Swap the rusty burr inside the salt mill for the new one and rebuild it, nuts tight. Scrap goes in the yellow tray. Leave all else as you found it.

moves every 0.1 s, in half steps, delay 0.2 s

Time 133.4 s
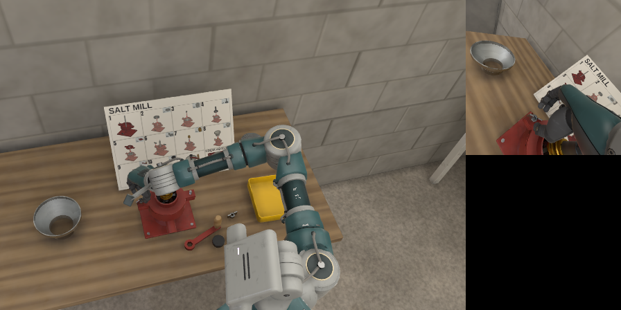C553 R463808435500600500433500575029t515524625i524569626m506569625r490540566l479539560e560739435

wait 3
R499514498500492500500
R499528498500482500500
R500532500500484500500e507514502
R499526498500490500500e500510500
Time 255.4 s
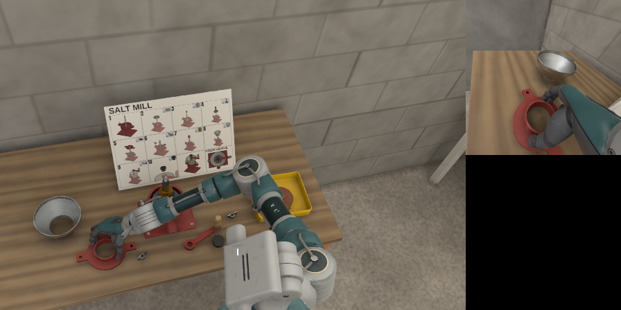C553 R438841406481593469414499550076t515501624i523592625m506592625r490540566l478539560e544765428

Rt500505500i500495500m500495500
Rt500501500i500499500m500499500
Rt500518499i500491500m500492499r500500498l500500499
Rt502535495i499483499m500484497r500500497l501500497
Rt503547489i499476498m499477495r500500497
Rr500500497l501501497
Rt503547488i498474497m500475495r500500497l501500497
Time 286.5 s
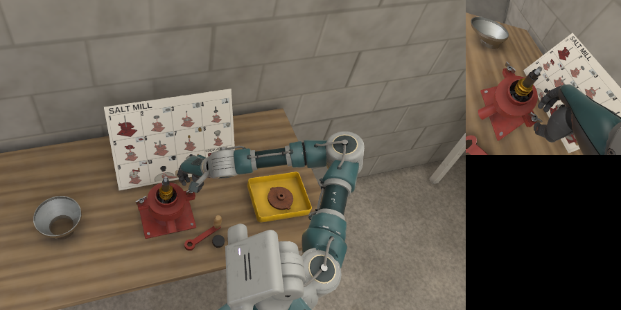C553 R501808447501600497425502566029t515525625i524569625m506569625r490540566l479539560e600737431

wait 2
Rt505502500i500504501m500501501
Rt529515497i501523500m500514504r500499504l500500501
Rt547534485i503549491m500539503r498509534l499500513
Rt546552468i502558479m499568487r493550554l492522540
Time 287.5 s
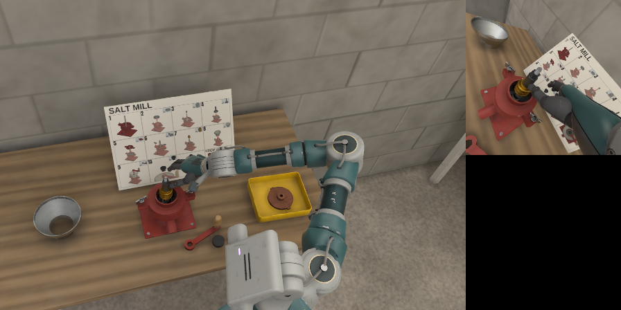C553 R502809447502600497424503565045t574582589i526637603m505647608r483626613l462596603e600737431

Rt483507500i493478519m499478515r500496503l500503497
Rt478493505i490445530m499431519r502456521l502483509
Rt467480504i493420522m501402486r506411504l511442508
Rt458469494i498431507m502421457r507411465l517426478
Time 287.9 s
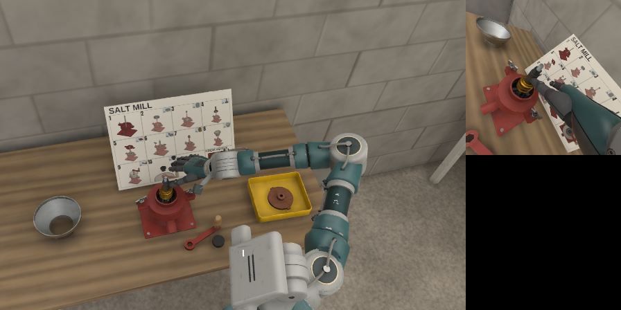C553 R502808446500600498423501563034t573584588i522629611m504637616r482638604l459616591e601737430

Rt470467490i500460497m503464456r505445450l513446460
Rt483479493r502485466l509480466
Rt493490496i500496499m500498493
Rt496498498m500500495r500500494l502500495
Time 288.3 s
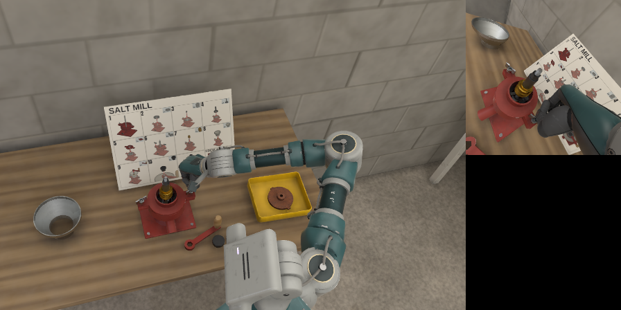C553 R500808448501600497424502565000t528551584i516552626m506544580r490540575l476539569e599737431

R498498488502506499500t497498499i501497499l500501496
R497496473503518503500t497498499
R494494460506526504500l500500499e487500505
R494492453506530504500e481498507
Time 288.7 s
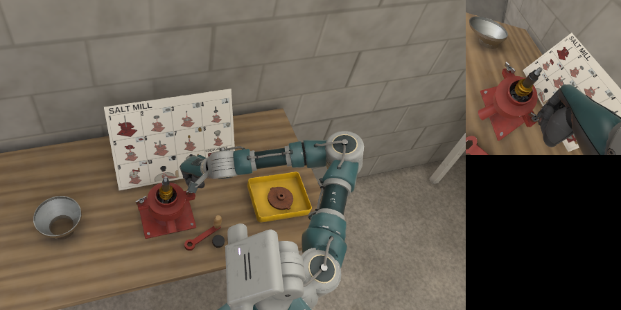C553 R500808445500600498428501570000t522545581i518548625m506544574r490540567l477539560e599737431

R494492453506530504500e471496508
R493494456508530504500e465502510
R489494457508530504500e453500512
R484496459508530504500e441504512
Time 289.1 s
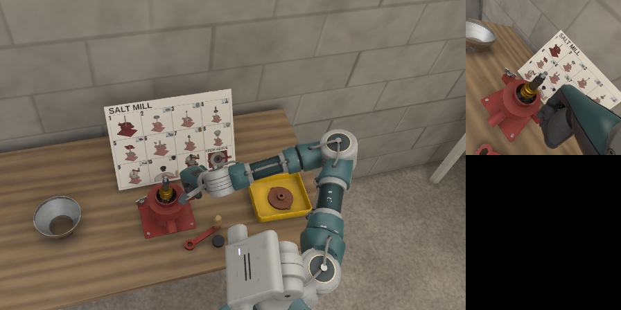C553 R499807438497600503443496582000t521544581i518548624m506544574r490540567l478539560e596737432

R481494462508530504500
R477496466507532502500
R472496469507532502500
R469498473509530501500
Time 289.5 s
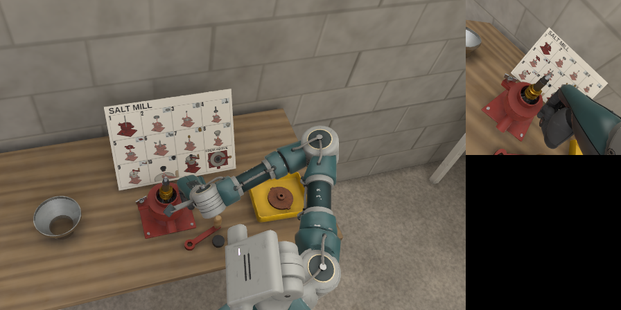C553 R495806430495599510465489593000t521544581i518548624m506544574r490540567l478539560e580738435

R466500476508530499500
R463500479508530499500
R459500480508530499500e409508487
R461500486508530499500e416500485
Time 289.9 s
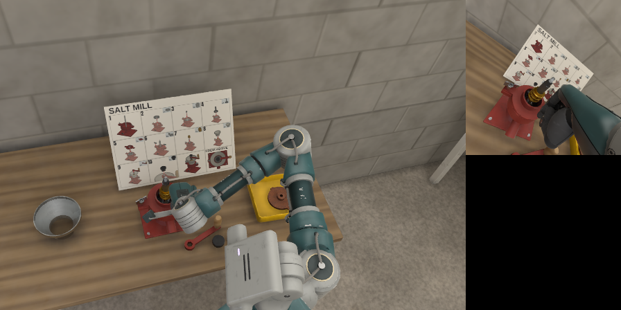C553 R490805426497599515484484597000t521544581i518548624m506544574r490540567l478539560e566739435

R461498492508532499500e416490478
R461498497508532499500e424482478
R460500501508530499500e427478473
R462498507508530499500e433482471
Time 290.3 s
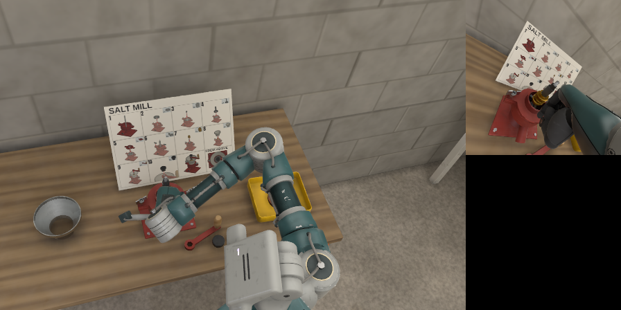C553 R481806424502598522508478597000t521544581i518548624m506544574r490540567l478539560e544738431

R462500513508530497500e433480466
R462498518509530497500e438490467
R462498519509530497500e445504468
R462500519508530497500
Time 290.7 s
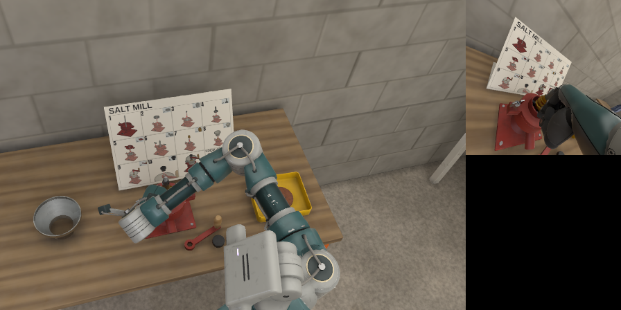C553 R473805427509596527529472592000t521544581i518548624m506544574r490540567l478539560e530735424

R469506515506526498500
R482512508504516499500
R492514503
R498508501502502499500
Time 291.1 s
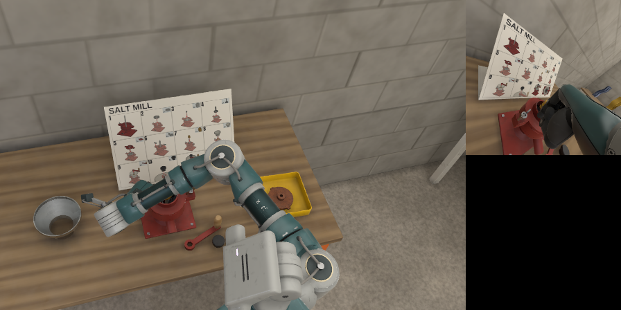C553 R467807430515595528544468584000t521544581i518548624m506544574r490540567l478539560e522738419

R499502498
hold
hold
hold
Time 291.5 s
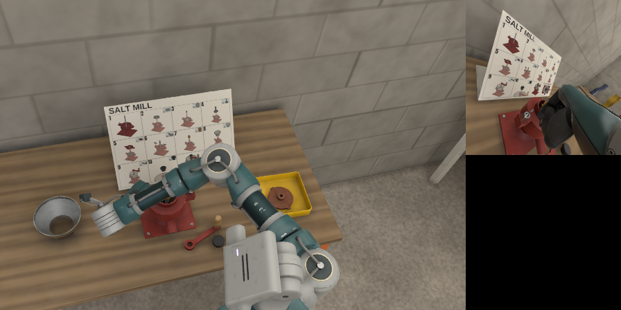C553 R466808431516594529545467583000t521544581i518548624m506544574r490540567l478539560e521740419

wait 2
R499512498501500502500
R499524498
R499530498
R497526497
R487516492
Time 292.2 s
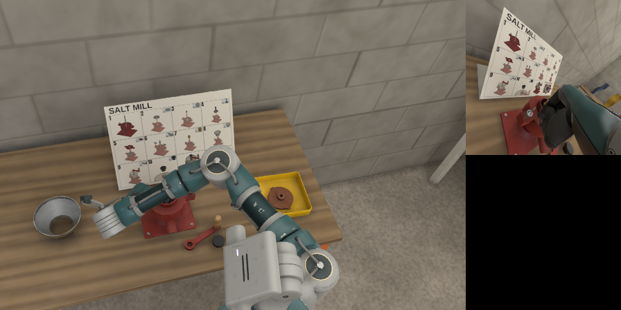C553 R466812431515595529545467583000t521544581i518548624m506544574r490540567l478539560e520742418

R477506489
R471500495
R470498504
R476498515e483500489
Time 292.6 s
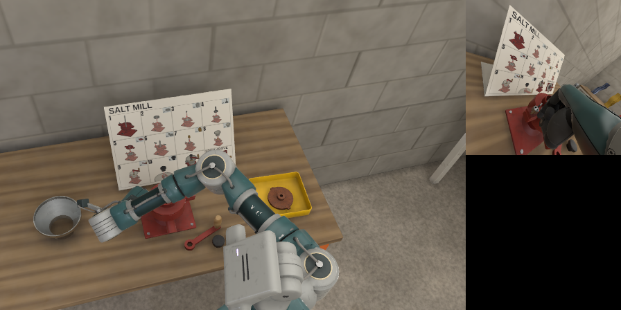C553 R463814430515595529545467583000t521544581i518548624m506544574r490540567l478539560e518744417

R483498523i499501500e488496491
R493500530i499501500
R502500531
R514498527i499504502
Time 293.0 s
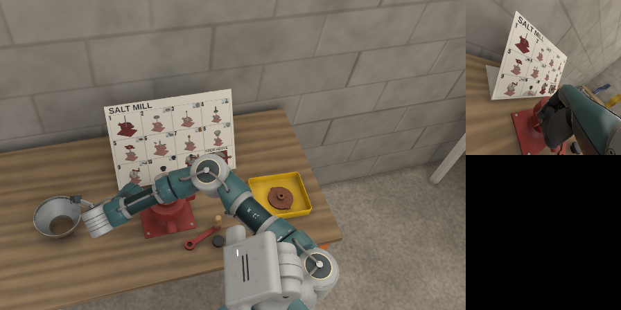C553 R458814433515595529545467583000t521544581i517546624m506544574r490540567l478539560e515745414

R524498521
R531500510i499504502
R532500501i499503501
R532500489
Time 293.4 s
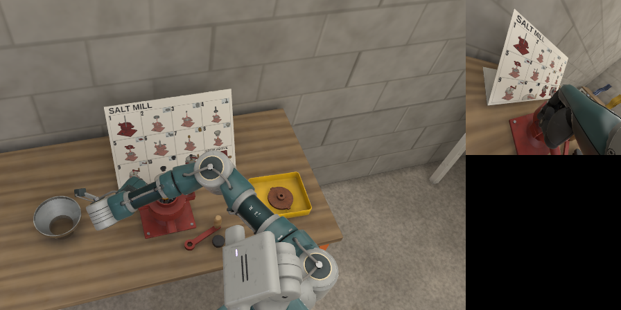C553 R462814439515595529545467583000t521544581i517546624m506544574r490540567l478539560e519744417

R529500481i499503501
R520500472i499503501
R510500467i499503501
R496500463
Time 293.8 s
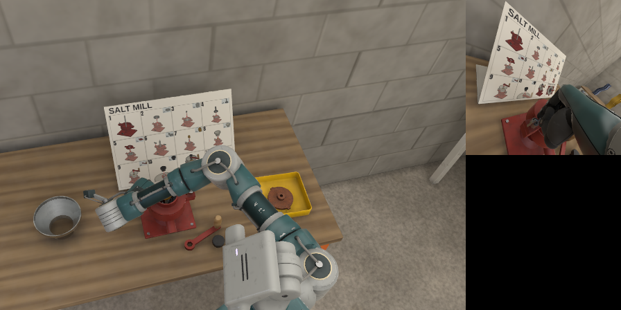C553 R467814437515595529545467583000t521544581i517548625m506544574r490540567l478539560e522743420

R486500467
R478500474i500498499e477504483
R473500482e474500479
R468498494i501494498
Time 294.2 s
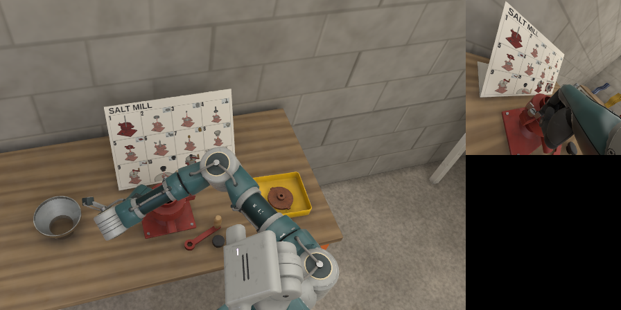C553 R466815431515595529545467583000t521544581i516553626m506544574r490540567l478539560e521744419

R468498505
R472498516i501493498
R478498522
R491498529i500499500
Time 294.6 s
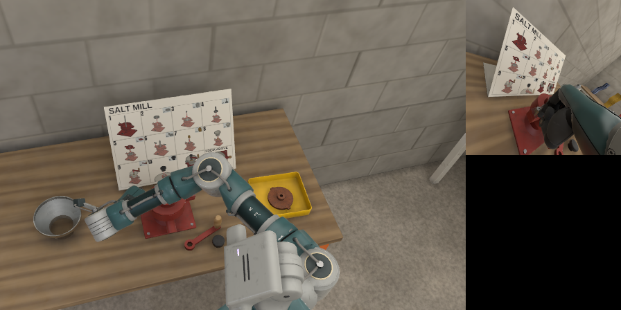C553 R460815431515595529545467583000t521544581i517548624m506544574r490540567l478539560e515745414

R502498531i500501500
R514500529
R522500522
R529500511i499505502
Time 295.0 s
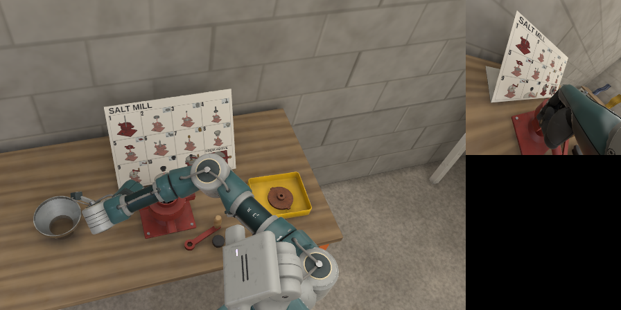C553 R459815437515595529545467583000t521544581i518543622m506544574r490540567l478539560e516745415

R533500503i499506502
R533500491
R529500481i499504501
R522500471i499505502
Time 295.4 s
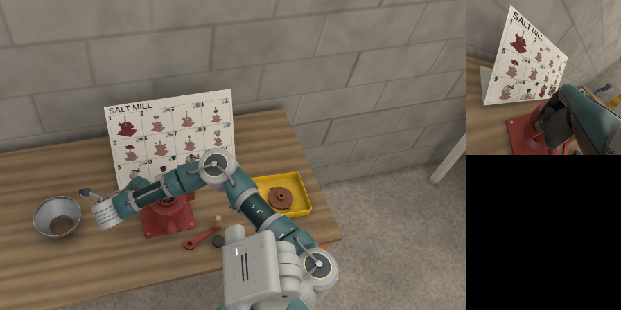C553 R465815439515595529545467583000t521544581i518544622m506544574r490540567l478539560e521744419

R512500466i500499500
R498500465i501496499e487498492
R486500467i501493498e480500486
R477498472i501493497e476502481
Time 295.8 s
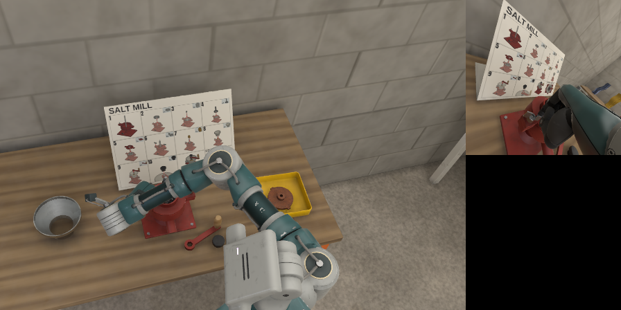C553 R468815434515595529545467583000t521544581i517549625m506544574r490540567l478539560e522744419

R472500480i501492497e474506479
R468498494i501494497
R468498505
R474498516i501495498
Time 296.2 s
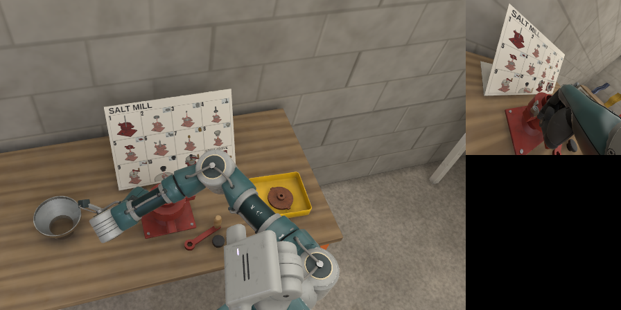C553 R463815430515595529545467583000t521544581i518545623m506544574r490540567l478539560e518744417

R483500523
R495500527i499503502
R504498524i499507503
R507498514i499507503
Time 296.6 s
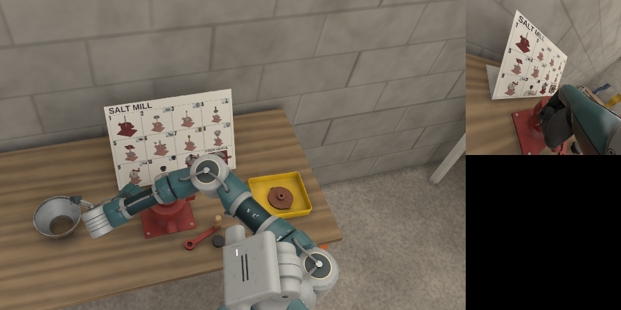C553 R458815434515595529545467583000t521544581i518541622m506544574r490540567l478539560e515745414

Ri500502501
hold
Ri500501500
R500500500
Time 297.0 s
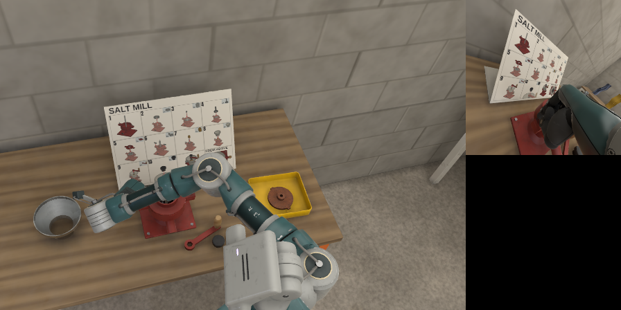C553 R459815437515595529545468583000t521544581i518547624m506544574r490540567l478539560e516745415

R506500506
R515500514
R525498512
R529498505
R527498493
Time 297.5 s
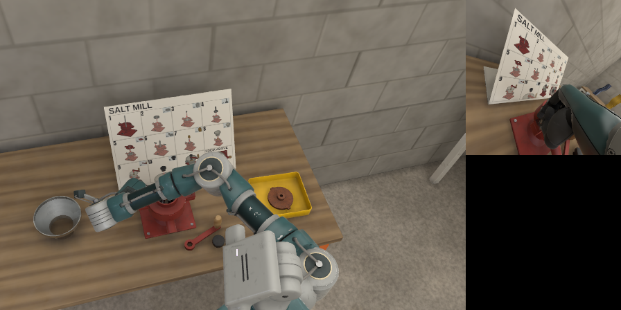C553 R461815439515595529545467583000t521544581i518548624m506544574r490540567l478539560e519745417

R524500485e512492511
R519500476i499503501
R515500469
R505502466i499502501
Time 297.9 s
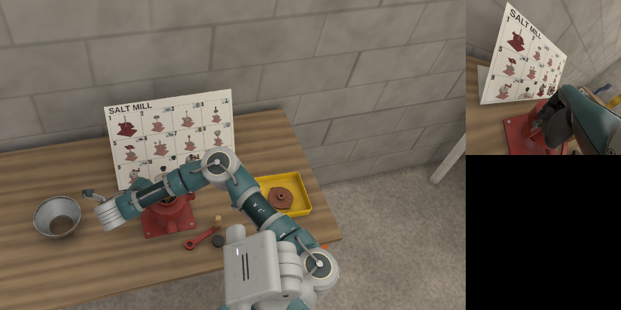C553 R466815438515595529545467583000t521544581i518548624m506544574r490540567l478539560e522744419

R493500468i499500500
R482500472
R475500477i501494498
R472500486i501493498
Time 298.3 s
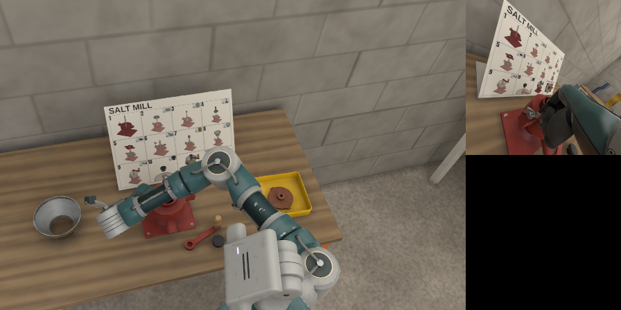C553 R467815432515595529545467583000t521544581i516554626m506544574r490540567l478539560e520744418

R469500496i501492498
R470498506
R476498515i501496498
R483498523i500498499
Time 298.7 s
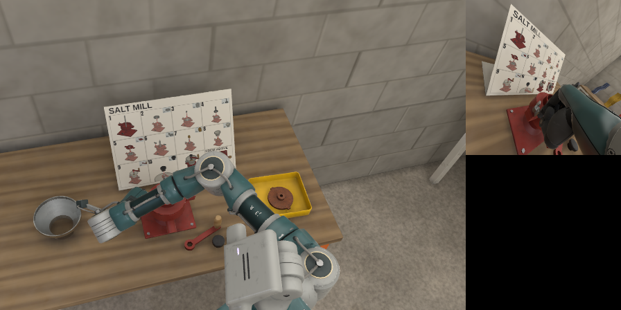C553 R462815430515595529545468583000t521544581i517548625m506544574r490540567l478539560e517745415

R493498528
R504498528i499503501e506492504
R514500527i499505502
R522500522i499506503
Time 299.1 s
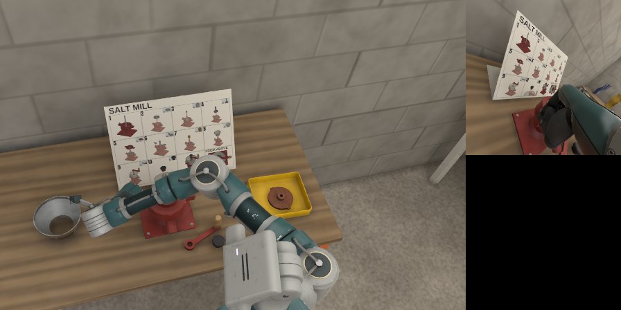C553 R458815434515595529545468583000t521544581i519541621m506544574r490540567l478539560e515746414

R528498514i499504502
R529498503
R530498494
R526500484
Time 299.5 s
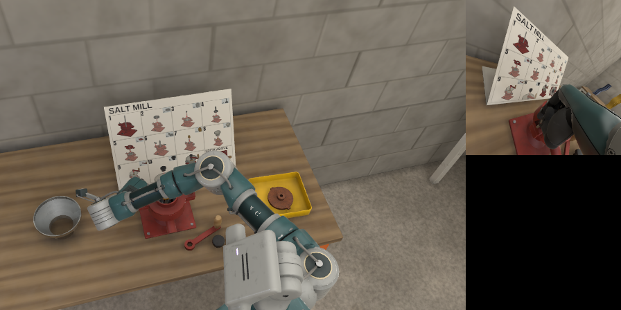C553 R463815439515595529545467583000t521544581i517547624m506544574r490540567l478539560e520744418

R519500476
R511500471
R503500467
R494500466
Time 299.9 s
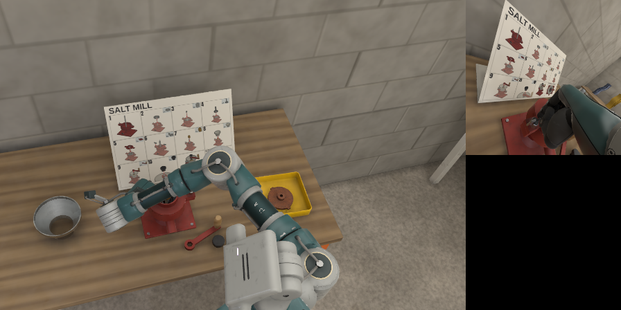C553 R467815437515595529545467583000t521544581i517548625m506544574r490540567l478539560e522744420

R485500469e480500486
R478500478i501497499
R472498486i501496499
R471498497
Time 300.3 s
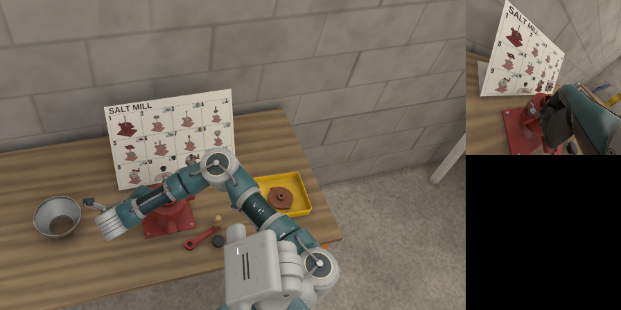C553 R466816431515595529545467583000t521544581i517551625m506544574r490540567l478539560e519744417

R472498505
R481498507i500495498
R492498503
hold
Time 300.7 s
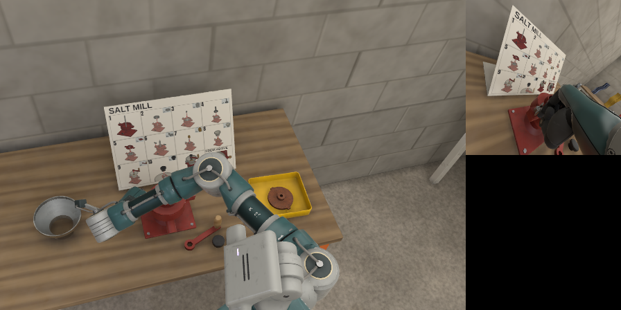C553 R461815431515595529545467583000t521544581i517547624m506544574r490540567l478539560e516745414

Rt500501500i499503501
Ri499504502
hold
hold
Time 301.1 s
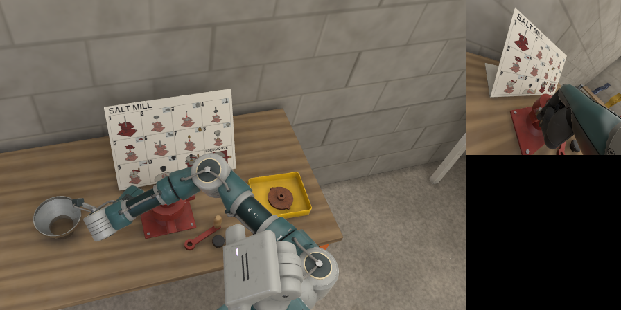C553 R460815431515595529545468583000t521543581i518544623m506544574r490540567l478539560e516745414

R503500501i499504502
Ri499505502
hold
hold
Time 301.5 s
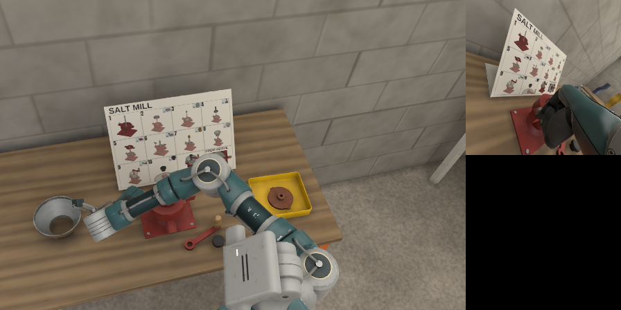C553 R460815431515595529545467583000t521544581i518545624m506544574r490540567l478539560e516745415

Ri499504501
R497500503
R493500511i499504501
R491500512i499505502
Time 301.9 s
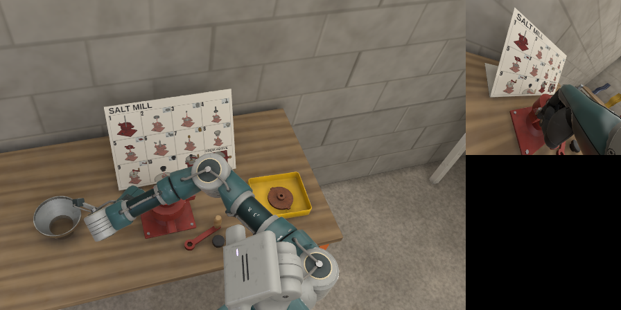C553 R460815431515595529545467583000t521544581i517547624m506544574r490540567l478539560e516745415

hold
hold
Ri500503501
hold
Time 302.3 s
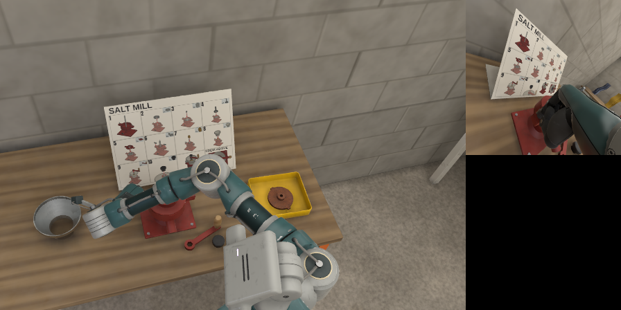C553 R459816433515595529545467583000t521544581i517548625m506544574r490540567l478539560e515746414

R499500504
R498498513
R499498515
Ri499502501
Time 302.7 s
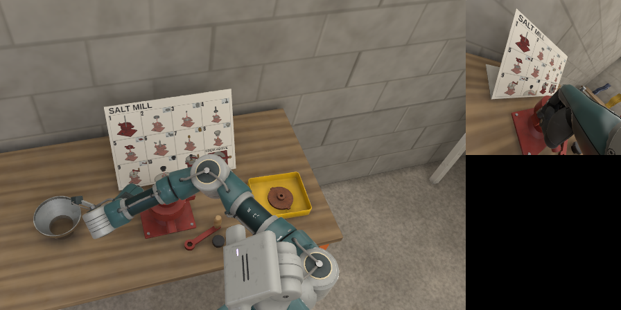C553 R459816434515595529545467583000t521544581i517548625m506544574r490540567l478539560e515746414

R503500501
hold
hold
R504498505
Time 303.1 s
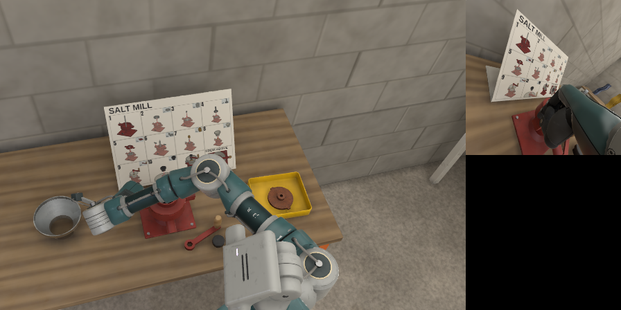C553 R459816435515595529545467583000t521544581i517547624m506544574r490540567l478539560e515746414

R508500512i499504501
R508500512
hold
hold
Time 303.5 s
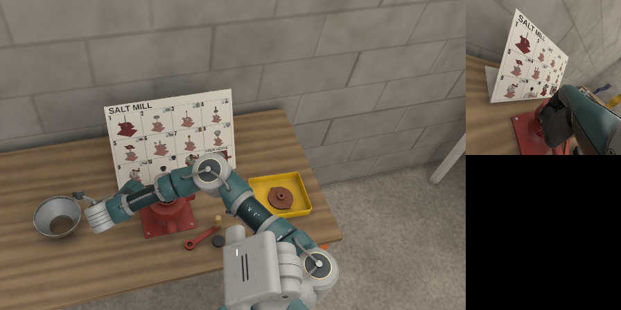C553 R460816437515595529545468583000t521544581i518546624m506544574r490540567l478539560e517746415

hold
R508498504i499506502
R513498508
R513498508i499507502
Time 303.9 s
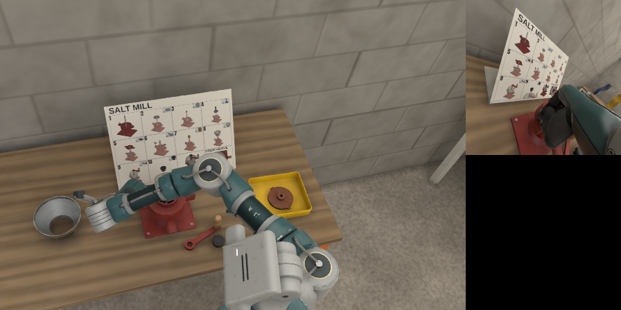C553 R460816438515595529545467583000t521544581i518546624m506544574r490540567l478539560e517745416

Ri499507502
hold
hold
R510500499
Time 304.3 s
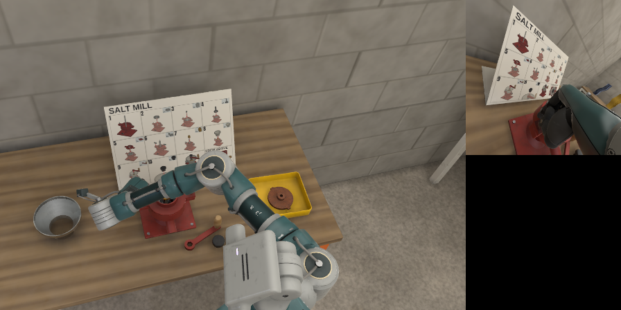C553 R461816439515595529545468583000t521544581i517548625m506544574r490540567l478539560e518745417

R518500498i499505501
R516498499e506494506
R508498499e501494502
Ri498506502
